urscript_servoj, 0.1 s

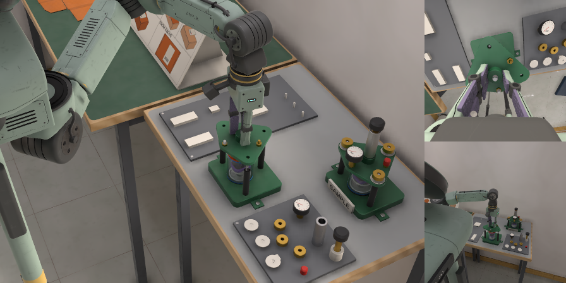R joints -40 113 71 114 -119 -97 -65, 592 -161 145, 0 0 -100, -26 -97 0, 28. Torso joints 591. Base. Camera 64 -927 1005, 37 62 -69, 86 -50 1
servoj([-0.6926, 1.9681, 1.2352, 1.9911, -2.0709, -1.6895, -1.1344])
rq_move(195)
set_torso([0.591])
set_base([0.000, 0.000, 0.0000])

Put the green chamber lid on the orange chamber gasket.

servoj([-0.6931, 1.9642, 1.2395, 1.9978, -2.0657, -1.6861, -1.1373])
rq_move(213)
set_base([0.000, 0.000, -0.0001])
